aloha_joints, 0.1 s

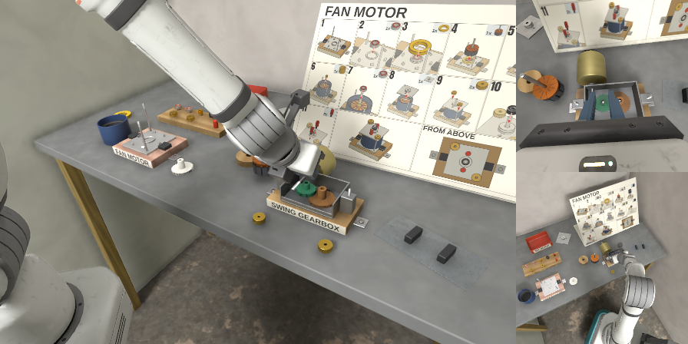R joints 78 17 127 89 23 62, 250 -491 84, 49 -45 -75, -67 -74 1, 22. Torso joints 498. Base. Camera -285 -359 461, 82 -6 -56, -12 -99 -8
[1.366, 0.294, 2.221, 1.560, 0.395, 1.080, 0.20, 0.498, 0.000, 0.000, 0.000]

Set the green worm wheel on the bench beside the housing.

[1.367, 0.335, 2.233, 1.685, 0.402, 0.937, 0.20, 0.498, 0.000, 0.000, 0.000]
